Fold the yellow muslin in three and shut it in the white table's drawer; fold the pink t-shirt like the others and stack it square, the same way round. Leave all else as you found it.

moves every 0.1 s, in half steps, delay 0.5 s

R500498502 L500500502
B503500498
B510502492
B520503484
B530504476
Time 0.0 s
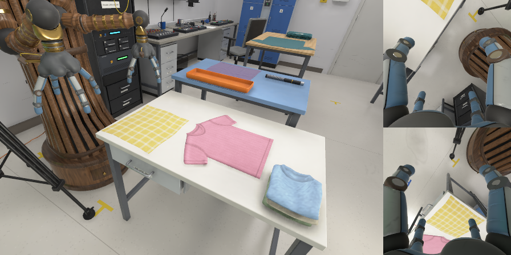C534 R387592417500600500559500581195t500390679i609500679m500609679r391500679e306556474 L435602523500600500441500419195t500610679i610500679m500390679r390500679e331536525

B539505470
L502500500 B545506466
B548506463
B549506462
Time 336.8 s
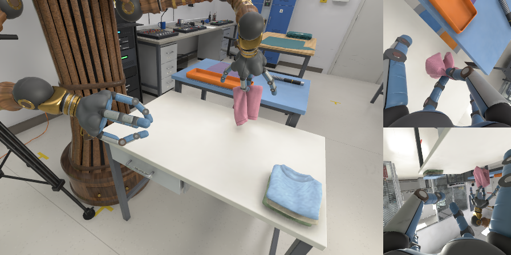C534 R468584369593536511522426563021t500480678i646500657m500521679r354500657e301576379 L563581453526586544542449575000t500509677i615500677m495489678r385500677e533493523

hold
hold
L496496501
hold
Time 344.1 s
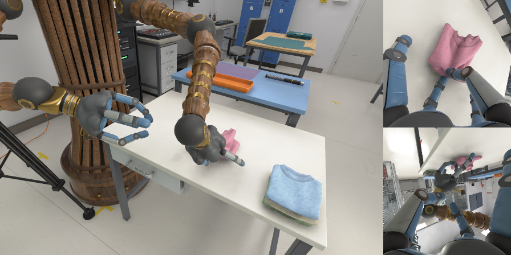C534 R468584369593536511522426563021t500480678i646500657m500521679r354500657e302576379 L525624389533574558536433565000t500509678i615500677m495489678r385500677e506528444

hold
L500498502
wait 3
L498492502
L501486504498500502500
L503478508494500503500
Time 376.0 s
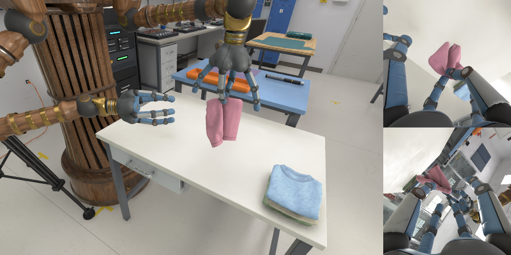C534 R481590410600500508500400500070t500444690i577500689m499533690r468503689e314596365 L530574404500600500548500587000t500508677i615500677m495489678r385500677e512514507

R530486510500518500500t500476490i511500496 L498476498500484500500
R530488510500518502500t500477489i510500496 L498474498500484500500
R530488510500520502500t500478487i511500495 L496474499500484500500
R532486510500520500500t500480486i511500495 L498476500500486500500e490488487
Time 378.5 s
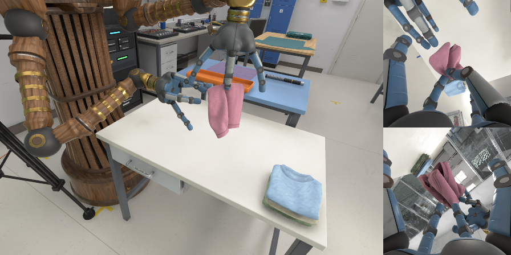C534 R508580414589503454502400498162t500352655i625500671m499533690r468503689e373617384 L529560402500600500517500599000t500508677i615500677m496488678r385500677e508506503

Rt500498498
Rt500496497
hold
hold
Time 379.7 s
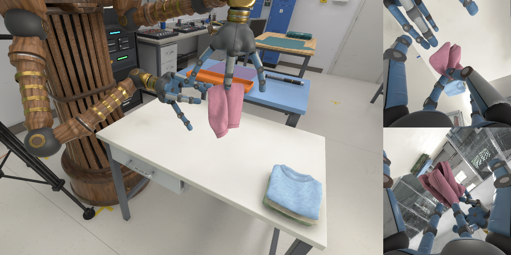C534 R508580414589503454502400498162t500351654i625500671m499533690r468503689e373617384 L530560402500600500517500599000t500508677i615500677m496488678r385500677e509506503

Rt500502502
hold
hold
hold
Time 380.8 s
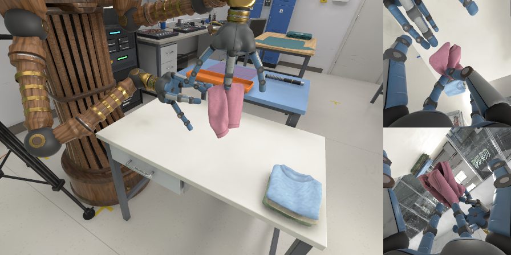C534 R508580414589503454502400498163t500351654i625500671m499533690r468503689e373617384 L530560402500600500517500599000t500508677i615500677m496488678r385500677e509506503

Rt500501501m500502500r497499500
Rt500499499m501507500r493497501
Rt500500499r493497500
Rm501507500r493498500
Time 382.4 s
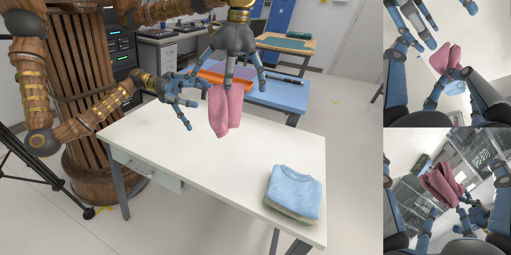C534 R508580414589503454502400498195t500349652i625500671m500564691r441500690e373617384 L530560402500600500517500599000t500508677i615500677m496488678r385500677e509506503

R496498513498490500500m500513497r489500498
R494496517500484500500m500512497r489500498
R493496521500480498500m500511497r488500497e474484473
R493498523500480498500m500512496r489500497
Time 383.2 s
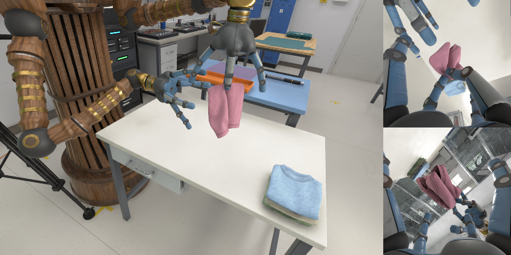C534 R508580418593502463502400499195t500349652i625500671m500592686r414500687e370616382 L530560402500600500517500599000t500508677i615500677m496488678r385500677e509506503

R493496523500478500500t500504502m500511495r491500497e477466467
R495496523498478500500m500512494
R495496523498478498500m500511494
R495498523500478500500t500501500m500510494
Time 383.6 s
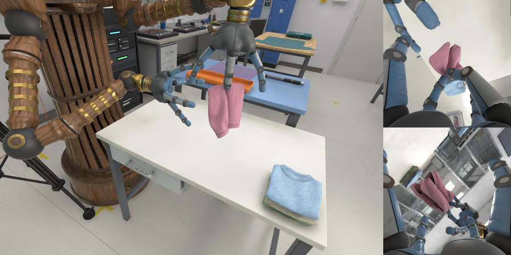C534 R506580423597501478501400499195t500353655i625500671m500606681r401500683e364613376 L530560402500600500517500599000t500508677i615500677m496488678r385500677e508506503

R494498517500482500500m500509494
R496498513500488500500m500509494
R499498508500494500500m500509493
Rm500509493
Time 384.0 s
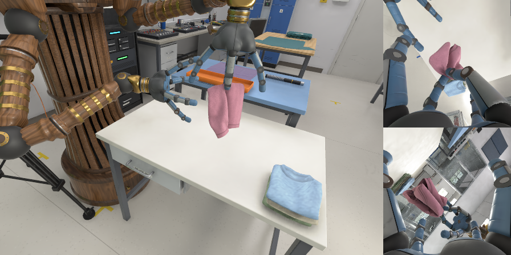C534 R505579429600500494500400500195t500358658i625500671m500620675r391500679e358607370 L530560402500600500517500599000t500508677i615500677m496488678r385500677e508506503

R498498502498498500500m500508494
R498498502
hold
R502498502
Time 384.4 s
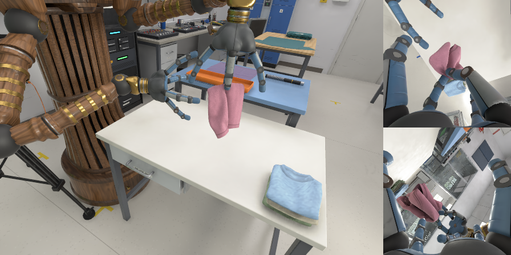C534 R504579432600500505500400499195t500359658i625500671m500631668r390500679e355603366 L529560402500600500517500599000t500508677i615500677m496488678r385500677e509506503

R506498499
R510496497
R514496496
R518496496
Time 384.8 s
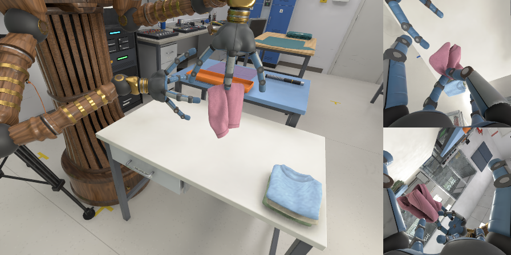C534 R504579432600500506500400500195t500359658i625500671m500640661r390500679e355602365 L529560402500600500517500599000t500508677i615500677m496488678r385500677e508506503

R521496493e518494498
R521496493500502498500e518494498
R521498493e518496500
R521498493500500500500e516496500
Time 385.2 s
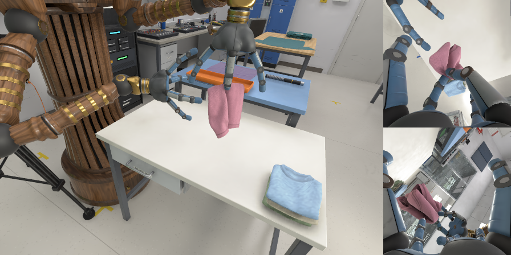C534 R506578432600500506500400500195t500359658i625500671m500640661r390500679e356601365 L530560402500600500517500599000t500508677i615500677m496488678r385500677e508506503

R520498495e514496500
R520500495e514494500
R519504493500498500500
R519506493
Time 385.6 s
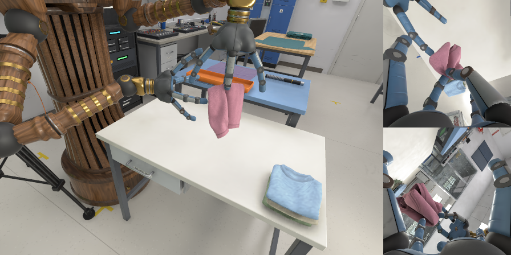C534 R511578430600500505500400500195t500359658i625500671m500640661r390500679e359600364 L530560402500600500517500599000t500508677i615500677m496488678r385500677e508506503

R519508493500498500500
R518510496500498500500
R515512494500498500500
R514510496500498500500
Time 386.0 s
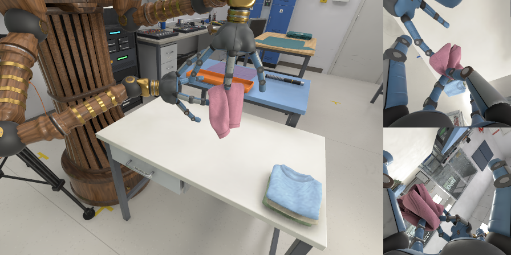C534 R516578428600500506500400500195t500359658i625500671m500640661r390500679e363599364 L529560402500600500517500599000t500508677i615500677m496488678r385500677e509506503

R510508499
R504504499
hold
hold
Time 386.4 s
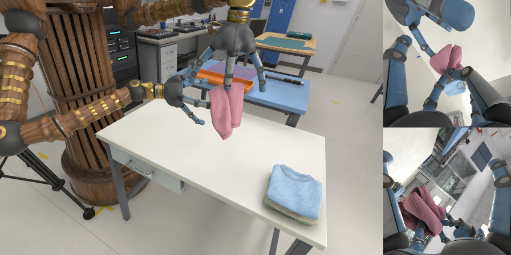C534 R520581426600500508500400500195t500359658i625500671m500640661r390500679e364599365 L530560402500600500517500599000t500508677i615500677m496488678r385500677e509506503

hold
hold
hold
hold
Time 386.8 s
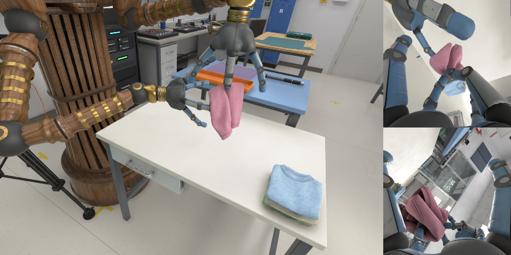C534 R522582425600500508500400500195t500359658i625500671m500640661r390500679e365599365 L530560402500600500517500599000t500508677i615500677m496488678r385500677e509506503

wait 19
R502500502498498500500
R506502501498496500500
R512504500500494500500
R516504498500494500500
R516504498500494500500
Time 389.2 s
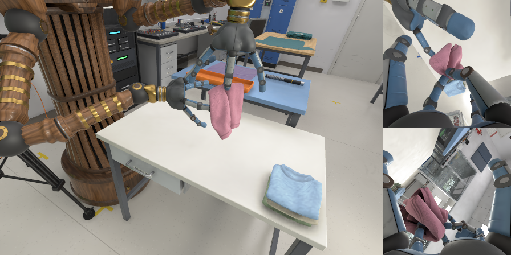C534 R522582425600500508500400500195t500359658i625500671m500640661r390500679e365599365 L530560402500600500517500599000t500508677i615500677m496488678r385500677e509506503

R516504498500492500500
R516504498500492500500
R514504498498494500500
R514502500496494501500
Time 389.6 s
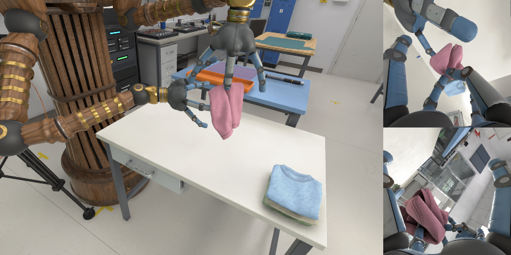C534 R524583425599500511500400500195t500359658i625500671m500640661r390500679e366598365 L530560402500600500517500599000t500508677i615500677m496488678r385500677e509506503

R514502500496492501500
R512502502498492500500
R512502500498494500500
R510500501498494500500
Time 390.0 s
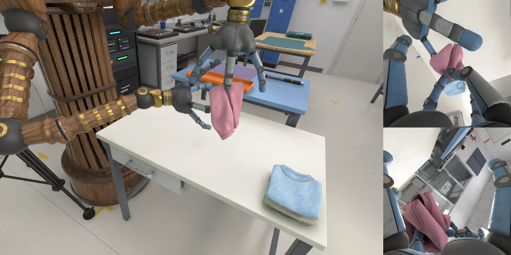C534 R528584425599500516500400500195t500359658i625500671m500640661r390500679e368596364 L530560402500600500517500599000t500508677i615500677m496489678r385500677e509506503

R506498501498496500500
hold
hold
hold
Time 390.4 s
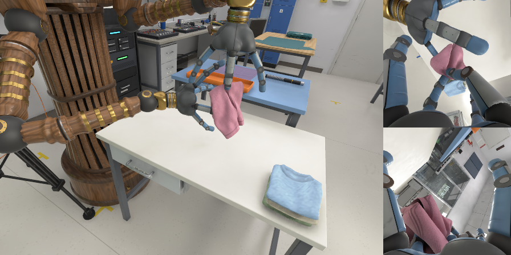C534 R531586425598501521500400502195t500359658i625500671m500640661r390500679e370592362 L530560402500600500517500599000t500508677i615500677m496489678r385500677e509506503

hold
hold
hold
hold
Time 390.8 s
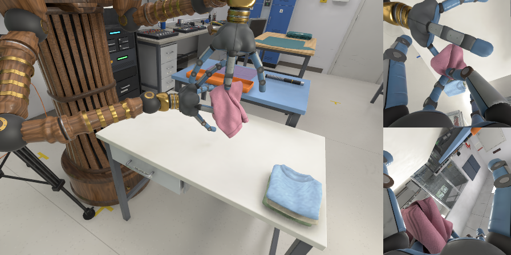C534 R533586425597501524500400503195t500359658i625500671m500640661r390500679e371590361 L530560402500600500517500599000t500508677i615500677m496489678r385500677e509506503

hold
hold
Li498500500
Li495500501
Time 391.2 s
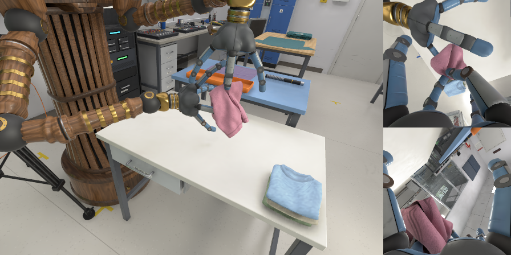C534 R533586425597501524500400503195t500359658i625500671m500640661r390500679e371590361 L530560402500600500517500599000t500508677i615500677m496489678r385500677e509506503

Li484500506
Li484500505
Li484500505
Li484500504
Li486500503
Li490500501
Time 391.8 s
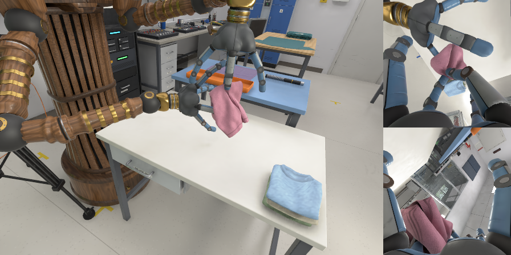C534 R533586425597501524500400503195t500359658i625500671m500640661r390500679e371590361 L530560402500600500517500599000t500508677i613500678m496488678r385500677e509506503

Li494500500
Li495500500
Li495500499
Li495500499
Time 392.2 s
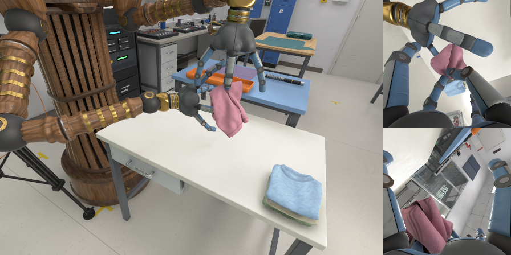C534 R533586425597501524500400503195t500359658i625500671m500640661r390500679e371590361 L530560402500600500517500599000t500508677i593500684m496488678r385500677e509506503

Li495500499
R500498502498500500500 Li494500499
L498498502498504500500i494500499
R499498504496500501500 L498498502498510500500i495500499
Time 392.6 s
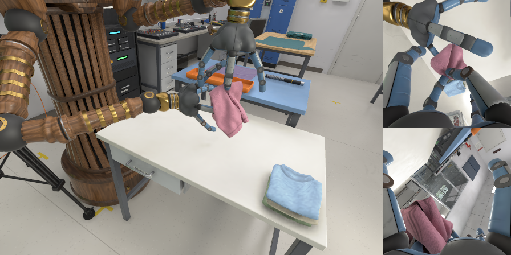C534 R533586425597501524500400503195t500359658i625500671m500640661r390500679e371590361 L530560402500600500517500599000t500508677i581500685m496488678r385500677e509506503

R497498506494498501500 L499498504500512500500i495500499
R497498506494498501500 L499498504500514500500i495500499
R499498504494500501500 L498500502500514500500i495500498
R499496506494500501500 L498500502500514500500i496500498
R499496506494498503500 L498498502500514500500i496500498
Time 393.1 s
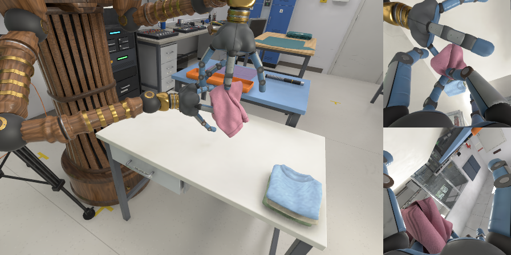C534 R533586425597501524500400504195t500359658i625500671m500640661r390500679e371590361 L529560402500600500518500598000t500508677i573500684m496488678r385500677e509506504

R499496506494498503500 L500498502500516500500i495500498
R499496504492500501500e509478491 L498498502500516498500
R499498504492500501500e511478492 L498498502500514498500i497500499
R499498506494500501500e509480493 L498498502500514500500
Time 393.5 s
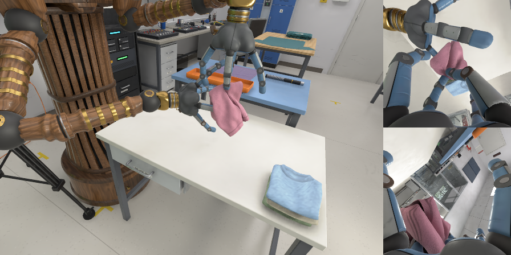C534 R532586425597503524501400508195t500359658i625500671m500640661r390500679e372587360 L529560402500600500528500596000t500508677i567500682m496489678r385500677e509507504

R499498506494500501500e507484495 L498498502500514500500
R499496504494498501500 L498498502500514500500
R499496504496498501500 L498498502500510500500
L498498502498506500500
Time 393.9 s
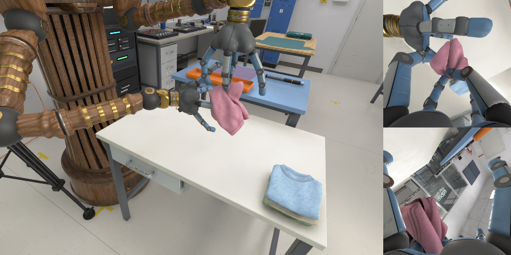C534 R532585426597505525502401513195t500359658i625500671m500640661r390500679e373582357 L530561402500600500540500592000t500508677i561500679m496488678r385500677e509507503

R498498502498500500500
L499498504500500500500
hold
hold
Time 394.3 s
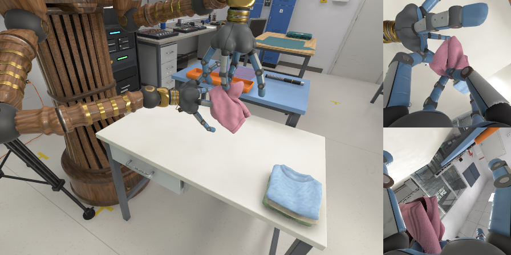C534 R532585427597507525502402518195t500359658i625500671m500640661r390500679e375578356 L530560402500600500550500587000t500508677i560500679m495489678r385500677e509508503

hold
hold
hold
hold
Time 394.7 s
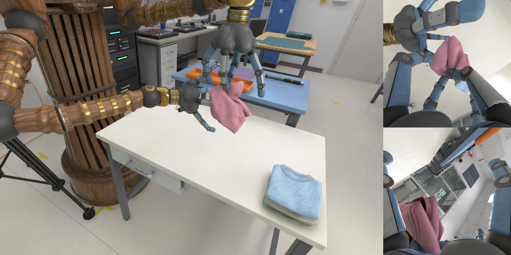C534 R532585427596507525503402519195t500359658i625500671m500640661r390500679e375577356 L529560402500600500552500585000t500508677i560500679m495489678r385500677e509508504

R498494502
R498490502
R500486502
R500484502
R498482502
R498482500
R498482500
R498482502
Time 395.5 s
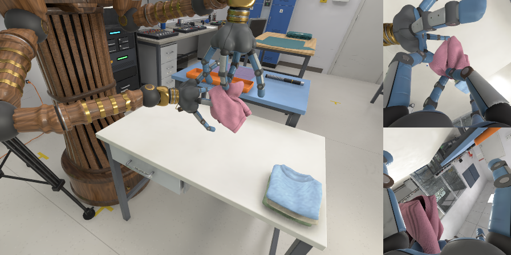C534 R532584427596507525503402519195t500359658i625500671m500640661r390500679e375576355 L529560402500600500552500585000t500508677i560500679m495489678r385500677e509508503

R500482502
R500484500
R498486500
R498488502
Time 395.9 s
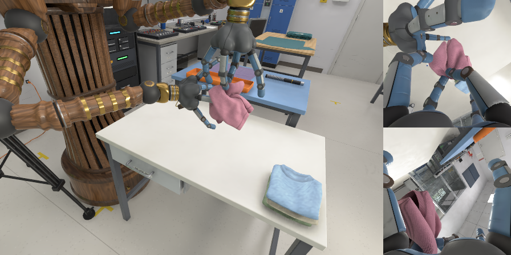C534 R532581427596507525503402519195t500359658i625500671m500640661r390500679e375573354 L529560402500600500552500585000t500508677i560500679m495489678r385500677e509508503

hold
hold
hold
hold
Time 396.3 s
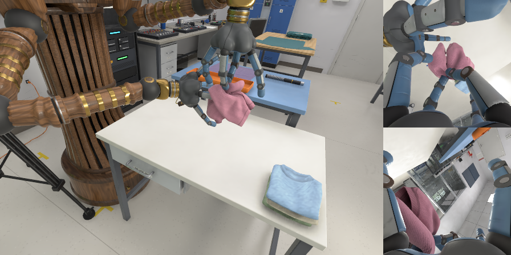C534 R532577427596508525503402519195t500359658i625500671m500640661r390500679e376570353 L529560402500600500552500585000t500508677i560500679m495488678r385500677e509508503

hold
hold
hold
Lt500499497m505507495
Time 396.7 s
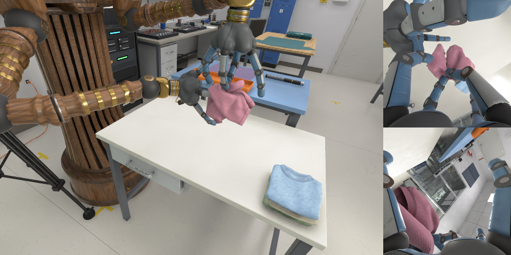C534 R532576427596507525503402519195t500359658i625500671m500640661r390499679e376569353 L529560402500600500552500585000t500508677i560500679m495488678r385500677e509508503

Lt500508500m505494501
Lt500508500
Lt500510501m503493501
Lt500513502m501493500
